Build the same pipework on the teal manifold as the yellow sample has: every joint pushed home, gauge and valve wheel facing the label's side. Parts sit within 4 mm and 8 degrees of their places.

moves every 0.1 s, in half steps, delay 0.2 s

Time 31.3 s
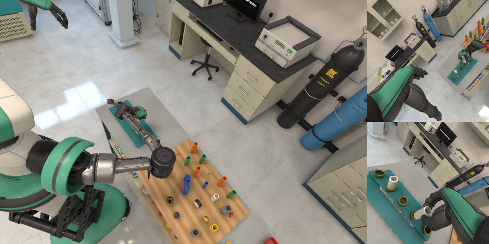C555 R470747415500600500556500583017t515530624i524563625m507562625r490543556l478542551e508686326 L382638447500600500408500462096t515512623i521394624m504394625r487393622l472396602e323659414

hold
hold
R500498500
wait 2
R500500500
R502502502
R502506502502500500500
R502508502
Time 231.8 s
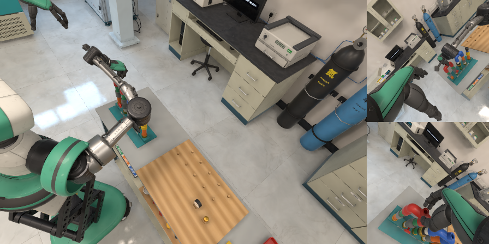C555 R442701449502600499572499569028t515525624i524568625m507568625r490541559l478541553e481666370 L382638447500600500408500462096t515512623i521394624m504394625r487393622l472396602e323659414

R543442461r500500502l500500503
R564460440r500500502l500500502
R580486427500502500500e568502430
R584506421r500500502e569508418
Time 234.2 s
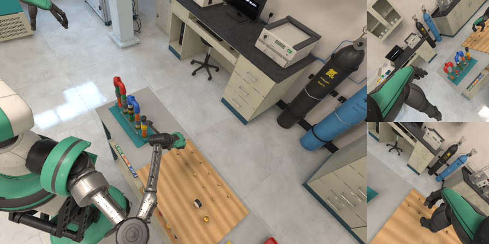C555 R524725360501600499577500564030t515524624i524569625m507569625r490540566l478539560e487678260 L382638447500600500408500462096t515512623i521394624m504394625r487393622l472396602e323659414

R563542412500502500500e451500462
R561542410e455502467
R559540410500502500500e463506477
R559542410500504500500
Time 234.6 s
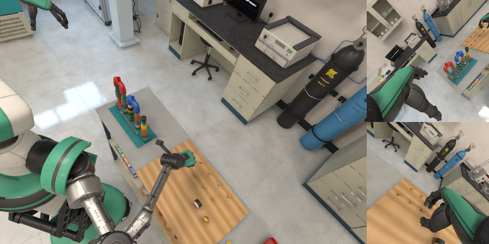C555 R537734342501600499578500563030t515524624i524569625m507569625r490540566l478539560e477678252 L382638447500600500408500462096t515512623i521394624m504394625r487393622l472396602e323659414

R559544410
R557540410500502500500
R553540414
R548536420500502500500e492518496
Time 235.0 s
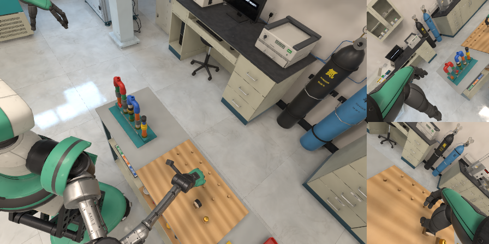C555 R549743324500600499579500562030t515524624i524569625m507569625r490540566l478539560e471679249 L382638447500600500408500462096t515512623i521394624m504394625r487393622l472396602e323659414

R542530431
R532524443
R519524465
R508522486
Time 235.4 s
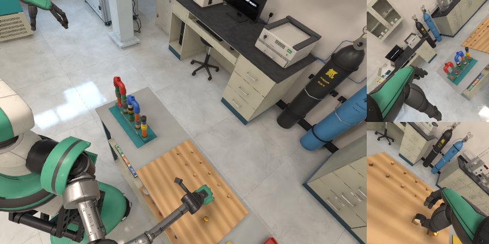C555 R557749309500600500579500561030t515524624i524569625m507569625r490540566l478539560e470682249 L382638447500600500408500462096t515512623i521394624m504394625r487393622l472396602e323659414

R502514498
hold
hold
hold
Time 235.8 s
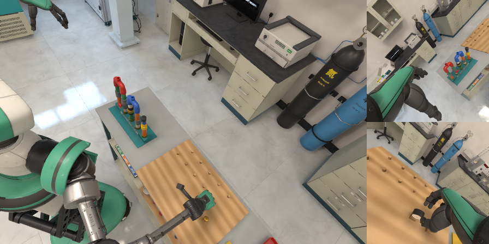C555 R558752307500600500579500561030t515524624i524569625m507569625r490540566l478539560e471683249 L382638447500600500408500462096t515512623i521394624m504394625r487393622l472396602e323659414

R500510500
R502522502t500502500i500498500m500498500
R502534502t500505500i500496500m500495500e510502506
R502540500i500496500e514494508
R500536500t499504500i500496500m500495500e514492508
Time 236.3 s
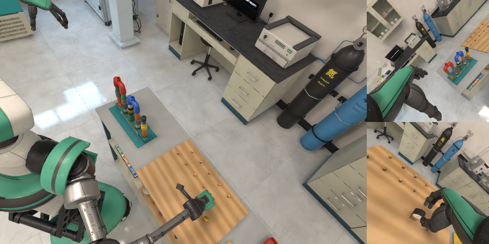C555 R559756307500600500579500561026t516526624i524567625m507567625r490540566l478539560e472684250 L382638447500600500408500462096t515512623i521394624m504394625r487393622l472396602e323659414

R500528500t499504500i500495500m500495500e510496506
R500516500m500495500e502504502
R500508500t500504500i500495500m500495500e500502500
Rt500499500i500495500m499500500
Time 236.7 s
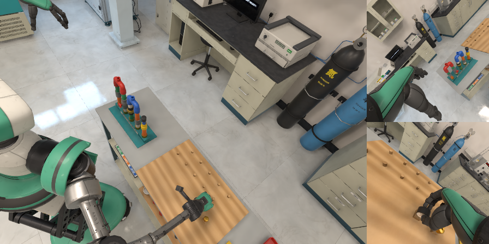C555 R559762307500600500579500561017t515530624i524562625m507562625r490540566l478539560e474683251 L382638447500600500408500462096t515512623i521394624m504394625r487393622l472396602e323659414

Rt501503499i499499499m500499499
R500502500502500500500t501508498i499499499m500497498r500500499l501501499
Rt502513497i499497499m500494498r500500497l501500497
Rt501513496i499495498l501500497
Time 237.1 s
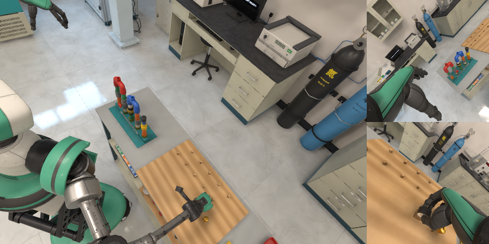C555 R559763307500600500579500561015t515530625i524560625m506561625r490540566l478539560e474684251 L382638447500600500408500462096t515512623i521394624m504394625r487393622l472396602e323659414

R500498500i499494498m499493498r500500497l501500497
R500490500r500500497l501500497e498504500
R500474502i499494498e492500496
R496464516t501512497r500500497l500500498
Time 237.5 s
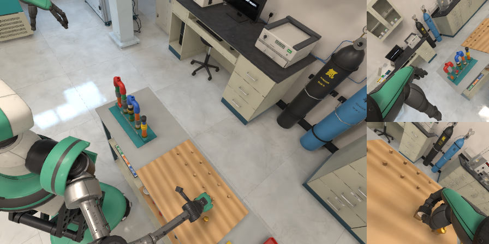C555 R559763307500600500579500561013t515532624i524561625m506560626r490540562l479539556e474684251 L382638447500600500408500462096t515512623i521394624m504394625r487393622l472396602e323659414

R495454542
R488454570r500501497l500500498
R483450591e529480517
R479448603e533486521
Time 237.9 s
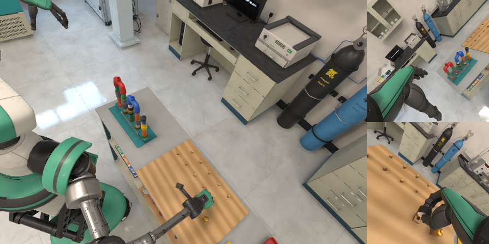C555 R558756313500600500579500561013t515532624i524560625m506560626r490540559l479539554e475681251 L382638447500600500408500462096t515512623i521394624m504394625r487393622l472396602e324659414

R477446607r500501498l500501499e537488525
R471446605e539492531
R467444603e539496533
R463446599r500502499l500501499e539500535
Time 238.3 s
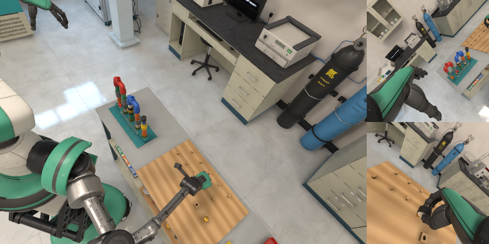C555 R554745333500600500579500561013t515532624i524560625m506560626r490541557l479540552e482678256 L382638447500600500408500462096t515512623i521394624m504394625r487393622l472396602e323659414

R461442599500498500500e541498539
R457444597e543500545
R453442596e544502549
R449442594
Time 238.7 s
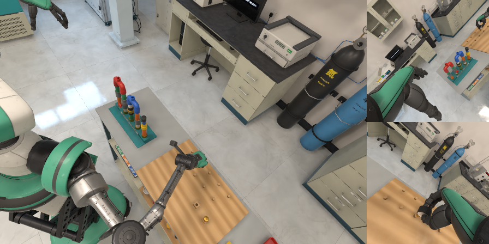C555 R546734354500600500579500561013t515532624i524560625m506560626r490543556l478541551e490678264 L382638447500600500408500462096t515512623i521394624m504394625r487393622l472396602e323659414

R445442592
R441444588
R437442586500498500500
R433442584t500512497m500493497l500501500
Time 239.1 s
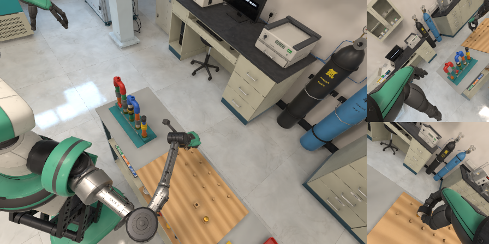C555 R536723373500600500579500561013t515532624i524560625m506560626r490543556l478541551e499677275 L382638447500600500408500462096t515512623i521394624m504394625r487393622l472396602e323659414

R428444580
R424444576
R420446573
R416446571
